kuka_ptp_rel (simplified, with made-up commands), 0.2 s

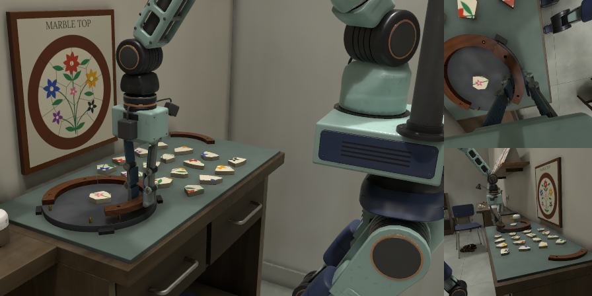R joints -55 47 -30 109 40 34 90, 426 245 65, 0 1 -100, -100 2 0, 24. Torso joints 368. Base. Camera -116 1009 468, 41 -86 -31, -90 -44 4

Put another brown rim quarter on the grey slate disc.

PTP_REL {A1 0.54, A2 0.50, A3 0.40, A4 -0.15, A5 0.30, A6 -0.41, A7 -0.46}
GRIP(14.3)
